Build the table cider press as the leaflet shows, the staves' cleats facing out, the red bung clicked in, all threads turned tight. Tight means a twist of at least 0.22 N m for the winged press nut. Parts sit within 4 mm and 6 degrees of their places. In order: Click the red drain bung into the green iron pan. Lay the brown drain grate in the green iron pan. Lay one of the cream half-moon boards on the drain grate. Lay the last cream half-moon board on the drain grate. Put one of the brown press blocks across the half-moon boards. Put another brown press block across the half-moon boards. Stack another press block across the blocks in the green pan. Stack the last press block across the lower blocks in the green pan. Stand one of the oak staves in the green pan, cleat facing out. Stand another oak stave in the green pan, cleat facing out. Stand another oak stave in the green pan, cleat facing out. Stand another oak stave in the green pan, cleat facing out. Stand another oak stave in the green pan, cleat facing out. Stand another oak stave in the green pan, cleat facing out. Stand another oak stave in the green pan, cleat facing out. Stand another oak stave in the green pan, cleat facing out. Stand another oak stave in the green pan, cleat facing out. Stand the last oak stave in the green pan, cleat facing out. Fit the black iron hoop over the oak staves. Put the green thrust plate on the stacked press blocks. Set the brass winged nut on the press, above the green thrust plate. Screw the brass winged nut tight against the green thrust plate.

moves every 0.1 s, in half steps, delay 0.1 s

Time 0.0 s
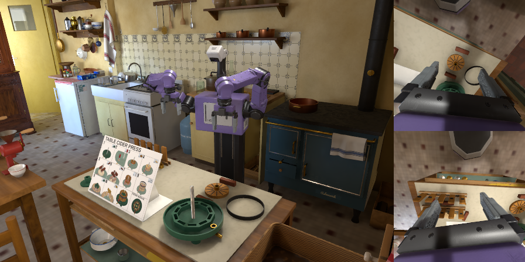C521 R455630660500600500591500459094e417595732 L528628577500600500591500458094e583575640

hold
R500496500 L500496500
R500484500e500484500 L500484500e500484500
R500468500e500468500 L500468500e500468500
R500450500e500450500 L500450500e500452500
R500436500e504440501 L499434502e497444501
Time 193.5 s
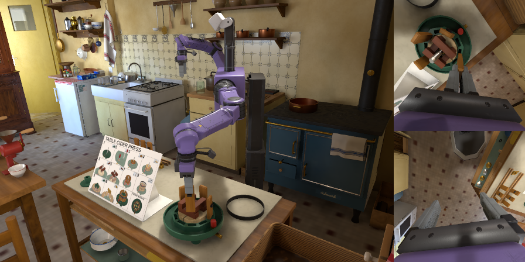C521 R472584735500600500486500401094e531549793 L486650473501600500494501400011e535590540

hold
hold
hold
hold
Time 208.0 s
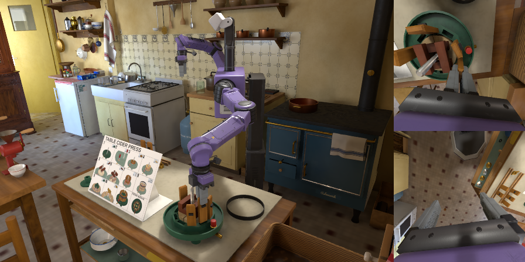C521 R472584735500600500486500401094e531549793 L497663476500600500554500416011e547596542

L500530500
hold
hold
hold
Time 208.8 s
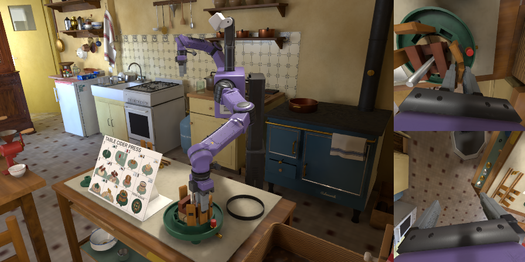C521 R472584735500600500486500401094e531549793 L497668476500600499554499416022e546597542

L502500501
hold
hold
L500500500
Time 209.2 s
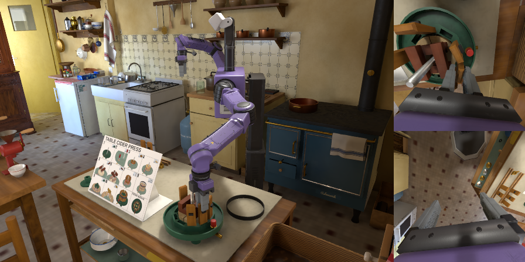C521 R472584735500600500486500401094e531549793 L497668476500600499554499416022e547597542

hold
hold
hold
hold
L500494500
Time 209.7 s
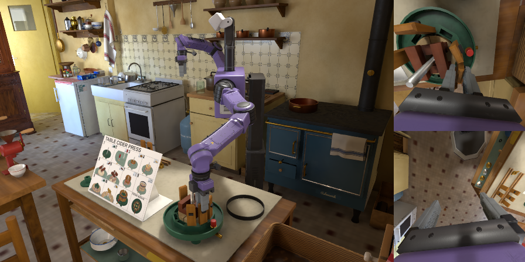C521 R472584735500600500486500401094e531549793 L497668476500600499554499416022e547597542

L500464500
L500430500500500500512
L500394500
L500374500e510478501
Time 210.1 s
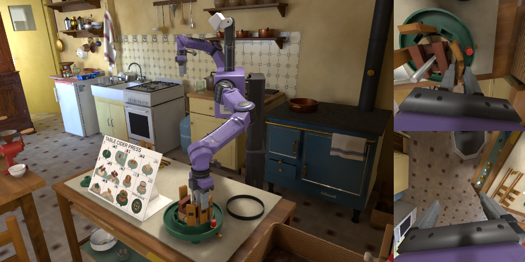C521 R472584735500600500486500401094e531549793 L497662476500600499554499416034e548594542

L499364502
L499362504
L494364513500504500500
L480372531502508501500
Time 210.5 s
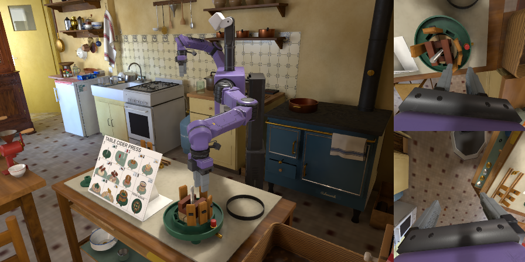C521 R472584735500600500486500401094e531549793 L497641476500600499554499416034e549590543

L458404567502516501500
L434442603502522501500
L420476630500530500500
L411492644503532499500e513498504
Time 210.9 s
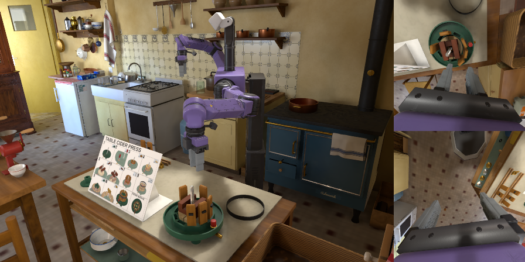C521 R472584735500600500486500401094e531549793 L490627487499600499547500412034e552586543

L409500650503534499500e500498500
L407504649504534499500
L407504651504534501500
L407504651504534501500
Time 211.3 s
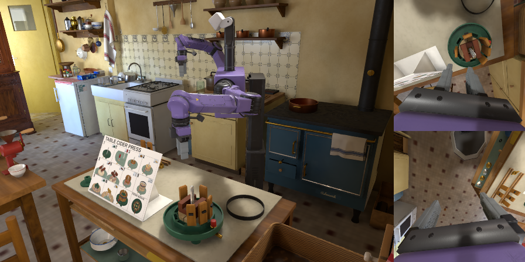C521 R472584735500600500486500401094e531549793 L478626506500600499533500405034e552586543

L409502652504534501500
L409504652504534499500
L409510650504534499500
L407520649502534501500
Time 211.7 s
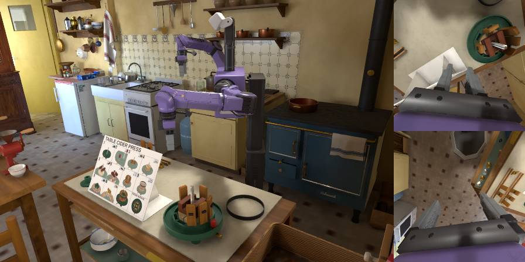C521 R472584735500600500486500401094e531549793 L462627533500600501513501401034e543585541

L410532646502534501500
L411544644502532501500
L414550641502532501500
L414556641502532501500
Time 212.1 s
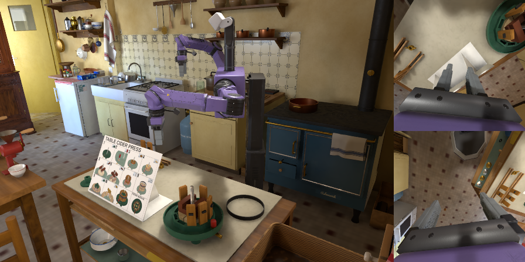C521 R472584735500600500486500401094e531549793 L449631553500600502497502400034e532586540

L415558639502532501500
L415560639504532501500
L415560639502532501500
L415560639502532501500
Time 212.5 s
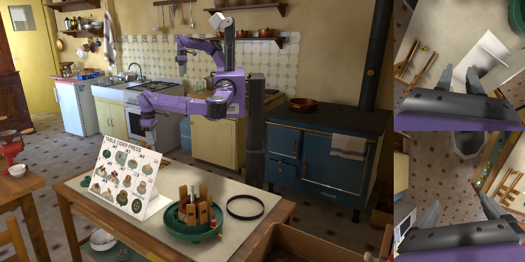C521 R472584735500600500486500401094e531549793 L436640574501600502479503402034e513589542

L415560639502530501500
L415560639502530501500e374536574
L415560639502532501500
L415560639502532501500
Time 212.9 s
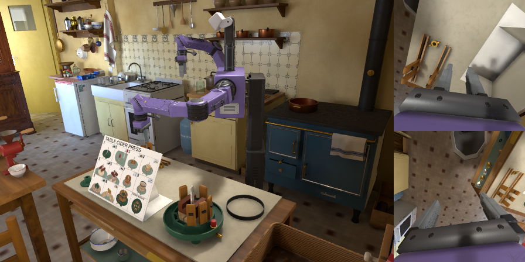C521 R472584735500600500486500401094e531549793 L422649596502600503463504407034e493593551

L415560639502532501500
L416558635501530503500e400538618
L424552623501528503500e418536615
L437544602501522503500e439532601
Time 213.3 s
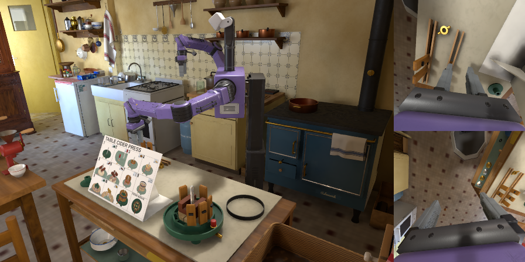C521 R472584735500600500486500401094e531549793 L407659620503600504446505416034e472601572

L458530567501516503500
hold
L491506510
hold
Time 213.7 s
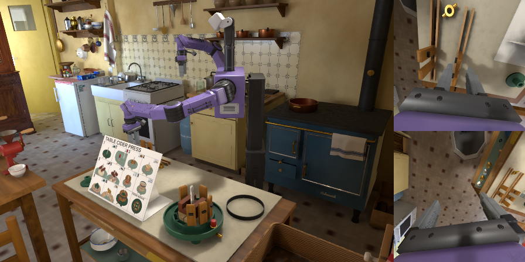C521 R472584736500600500486500401094e531549793 L401664631503600504439505421034e467603580

hold
hold
L501518503497500503500
L503536505494500505500
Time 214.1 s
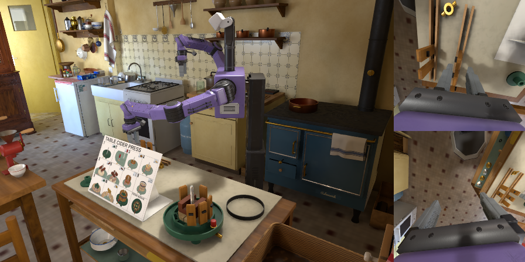C521 R472584735500600500486500401094e531549793 L401664631503600504439505421034e467603581

L505552506492502504500
L503558503494502505500
L501558503
L502554501e501526509
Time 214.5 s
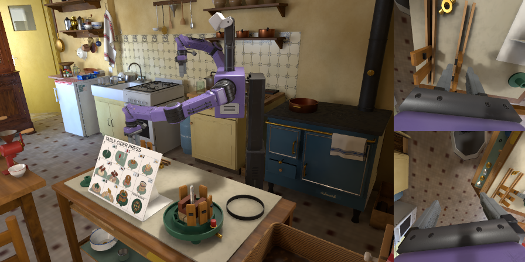C521 R472584735500600500486500401094e531549793 L401672632501600500438501421034e467606582

L502538501e502522507
hold
L500508500
hold
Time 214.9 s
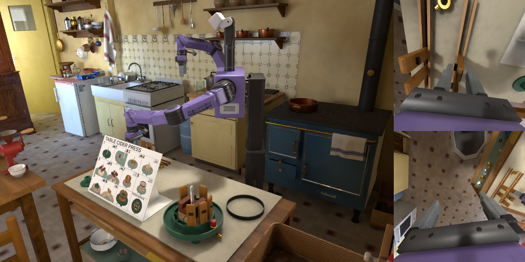C521 R472584735500600500486500401094e531549793 L401678632500600500438500422034e467608583

hold
L500500500500500500466
hold
hold
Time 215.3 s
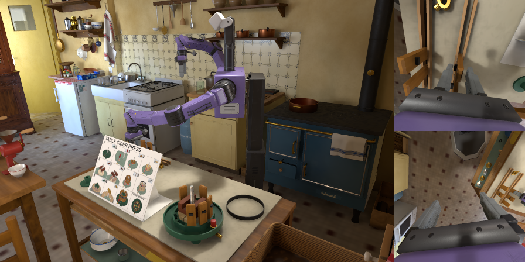C521 R472584736500600500486500401094e531549793 L401678632500600500438500422019e468609583

hold
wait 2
L501466498
L504430495500498500500
L512396474500490500500e511456459
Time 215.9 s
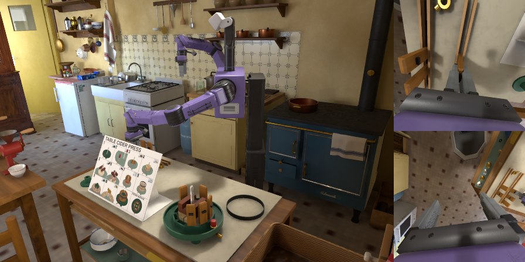C521 R472584735500600500486500401094e531549793 L401674632500600500438500421011e467607582

L526384450500480500500e523450438
L543386417500466500500e543452415
L554394393501458498500
L563404377501452498500
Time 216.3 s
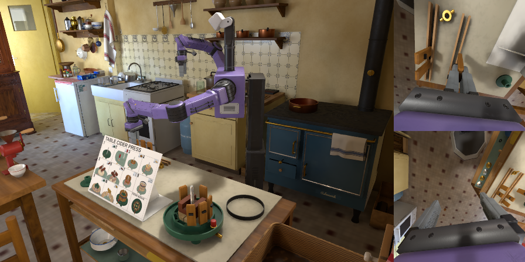C521 R472584736500600500486500401094e531549793 L405659624499600500447500415011e470601574

L567408372499450497500
L569408373499448497500
L569408373499448497500
L570408371501448498500
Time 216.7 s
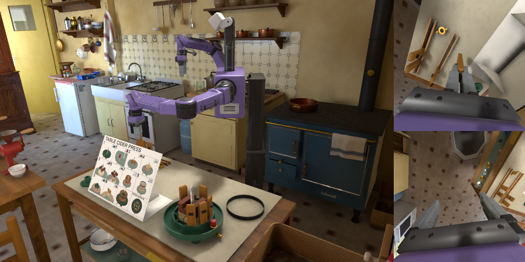C521 R472584735500600500486500401094e531549793 L415644605499600500472500404011e483593558

L568410370501448498500
L568410368501448498500
L568410370501448498500
L568410370499448497500
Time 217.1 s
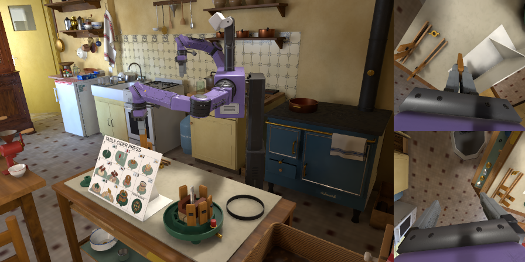C521 R472584735500600500486500401094e531549793 L427628582499600500503500400011e502587546

L567410372499448497500
L568410370498448499500
L568412368500448500500
L569420365500446500500
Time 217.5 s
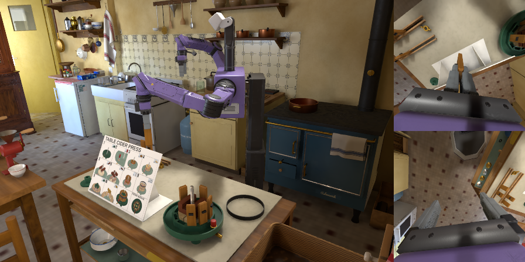C521 R472584736500600500486500401094e531549793 L437614562499600500530500405011e514587542

L571432361501444498500
Re500500500 L572452355499442497500e559502491
L576470350498440499500e563496494
L579484347498438499500e568486496
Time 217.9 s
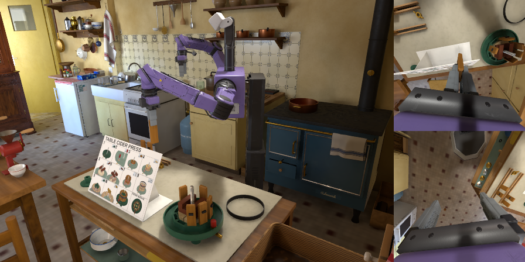C521 R472584735500600500486500401094e531549793 L447606543500600501554501416011e521588541

L581490347498438499500e565480499
L581494347498438499500e556476501
L579498349498440499500
L575510354498442499500
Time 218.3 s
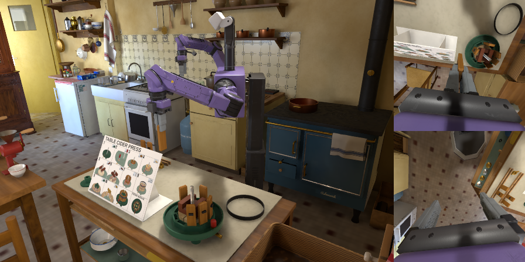C521 R472584735500600500486500401094e531548793 L461604516500600501581500442011e533585540

L568532368498448499500
L551568405498462499500
L532602443498478499500
L514624475
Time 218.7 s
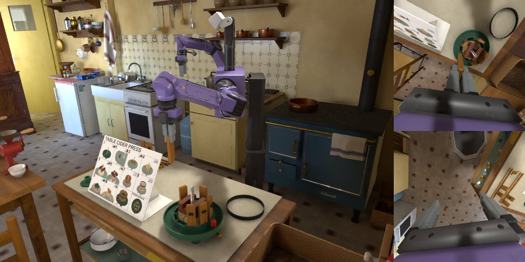C521 R472584735500600500486500401094e531548793 L469610500500600501592500462011e535586540

L505636491
L501638498
L500638500
L502638501
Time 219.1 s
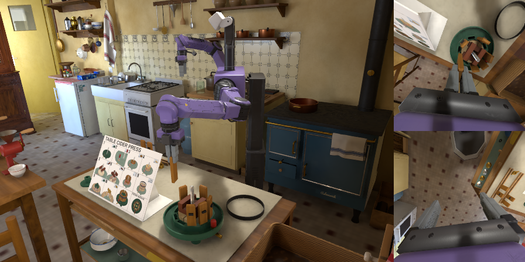C521 R472584735500600500486500401094e531548793 L470631498501600500593499464011e540591541

L502636501
L502626501
L502608501
L502574501
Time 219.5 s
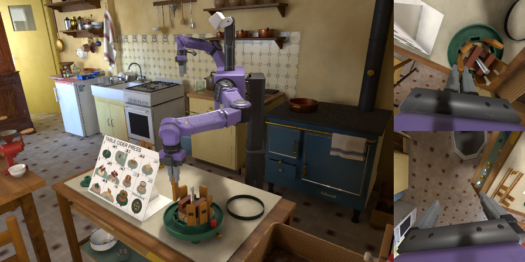C521 R472584735500600500486500401094e531548793 L470655498500600500593500464011e541594541

hold
hold
hold
hold
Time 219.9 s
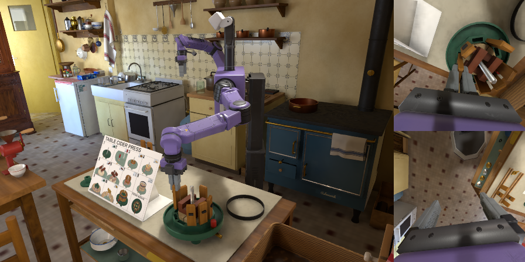C521 R472584735500600500486500401094e531548793 L470660498500600500593500463011e541595541

hold
L498512499500498500500
L498526499
L500538500
L500542500
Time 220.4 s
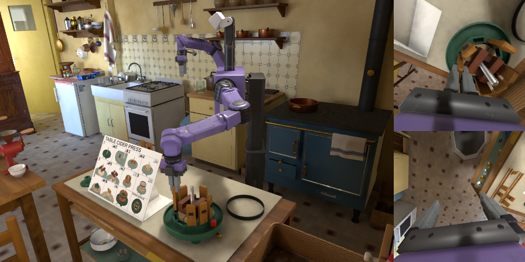C521 R472584735500600500486500401094e531548793 L470663498500600500593500464011e541595541

L500536500
L500528500
L500518500
hold
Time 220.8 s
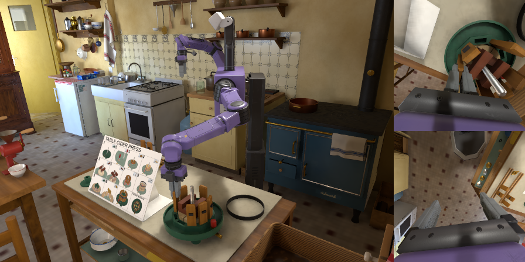C521 R472584735500600500486500401094e531548793 L470668497500600500593500464011e540595541

hold
hold
L502500501500500500511
hold
hold
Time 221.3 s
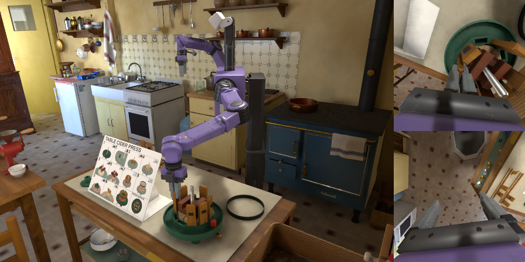C521 R472584735500600500486500401094e531548793 L470668497500600500593500464022e540595541

hold
hold
hold
hold
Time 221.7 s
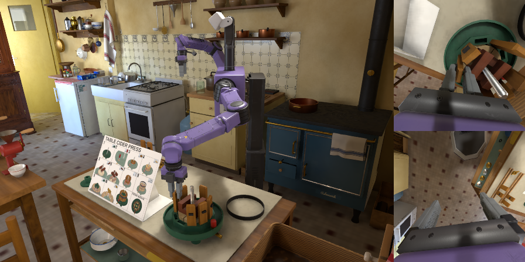C521 R472584735500600500486500401094e531548793 L470668497500600500593500464022e540595541

hold
hold
hold
L500494500
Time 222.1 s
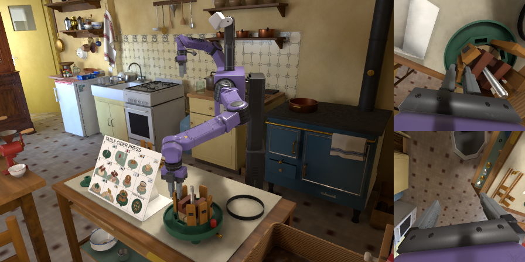C521 R472584735500600500486500401094e531548793 L470668497500600500593500464022e540595541

L500464500
L499430502500500500512e514502502
L497394501
L497374501
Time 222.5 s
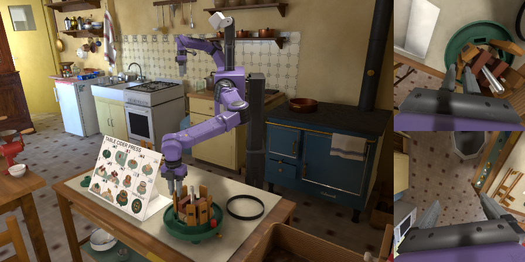C521 R472584735500600500486500401094e531548793 L470664497500600500593500464024e541595541

L500364500
L499362502500502500500
L493364515500514500500
L482374532500532500500
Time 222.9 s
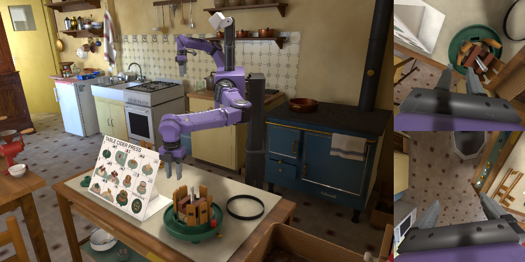C521 R472584735500600500486500401094e531548793 L470641498499600500593500464034e542593541

L462406568501568498500
L441444603501602498500
L426476630501628498500
L421494641500640500500
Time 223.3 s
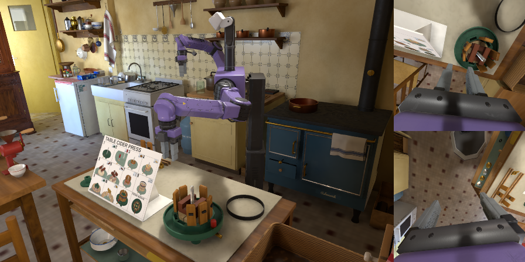C521 R472584735500600500486500401094e531548793 L466627506500600500579500439034e540591541

L419500645500644500500
L419502645502644501500
L419502645503644499500
L419504645503644499500
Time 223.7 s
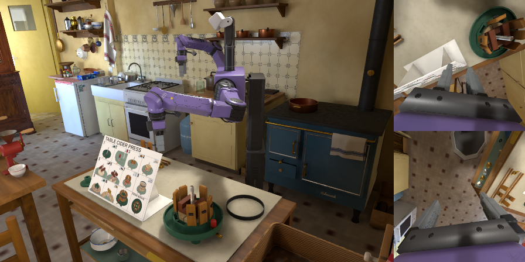C521 R472584735500600500486500401094e531548793 L453627528500600499515499401034e534591540

L419508645501644498500
L419514645500644500500
L419524645502644501500
L420536643502642501500
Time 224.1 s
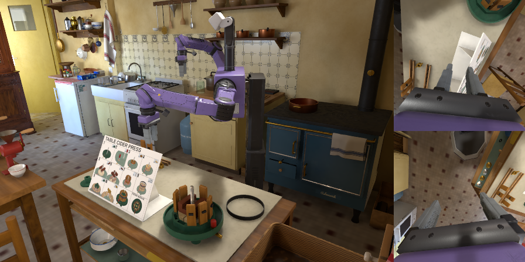C521 R472584735500600500486500401094e531548793 L440628551501600499441500420034e522590541

L422548643502642501500
L422556641502642501500
L422560641502642501500e392494544
L421562641502640501500e388500555
